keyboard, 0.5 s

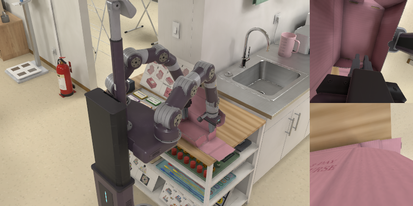R 325 1311 1625, 7 99 10, 66 2 -75, 0. L 168 1283 1728, 9 99 -9, -75 1 -66, 14. Base. Camera 1393, -1 57 82, 100 1 0

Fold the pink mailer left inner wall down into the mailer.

L> a42 f13 w39 i4 j4
